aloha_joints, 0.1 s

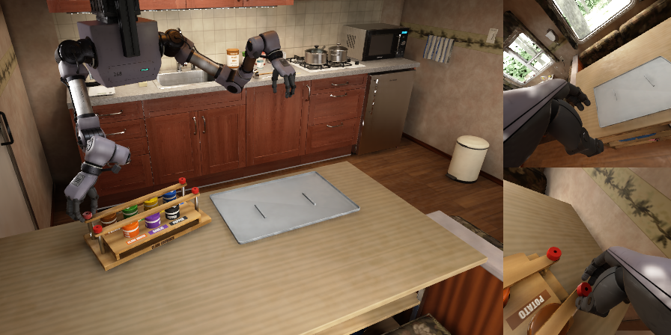R joints 22 4 84 -31 -92 64, 540 -401 965, -1 -2 -100, 33 -94 1, 30, tips 15 23 125, 22 69 125, 5 68 124, -12 42 58, -27 39 53. L joints 34 44 109 45 -101 14, 539 459 1214, 0 0 -100, -100 -1 0, 66, tips 15 -6 125, 24 -88 125, 5 -87 126, -11 -40 66, -27 -38 59. Torso joints 789. Base. Camera 1632 -601 1673, -68 56 -48, 63 78 1
[0.602, 0.774, 1.909, 0.783, -1.770, 0.242, 0.69, 0.015, -0.006, 0.125, 0.024, -0.088, 0.125, 0.005, -0.087, 0.126, -0.011, -0.040, 0.066, -0.027, -0.038, 0.059, 0.391, 0.075, 1.467, -0.546, -1.608, 1.120, 0.31, 0.015, 0.023, 0.125, 0.022, 0.069, 0.125, 0.005, 0.068, 0.124, -0.012, 0.042, 0.058, -0.027, 0.039, 0.053, 0.789, 0.000, 0.000, 0.000]

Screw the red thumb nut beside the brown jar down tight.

[0.603, 0.771, 1.909, 0.781, -1.771, 0.241, 0.69, 0.015, -0.006, 0.124, 0.025, -0.088, 0.125, 0.005, -0.088, 0.125, -0.012, -0.040, 0.065, -0.027, -0.038, 0.059, 0.279, 0.166, 1.650, -0.282, -1.443, 0.712, 0.34, 0.016, 0.023, 0.125, 0.022, 0.070, 0.125, 0.005, 0.070, 0.125, -0.012, 0.040, 0.064, -0.027, 0.038, 0.058, 0.789, 0.000, 0.000, 0.000]
